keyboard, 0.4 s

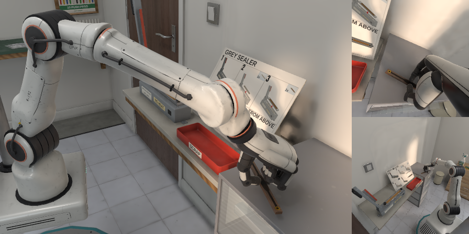R 218 511 596, 0 100 6, 100 -1 8, 2, tips 24 50 154, 26 81 156, 9 64 89, -14 61 80, -31 60 72. Base. Camera 592, 0 47 88, 100 0 0

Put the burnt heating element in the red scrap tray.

> a17 r1 w48 k2 q4 l1 x2
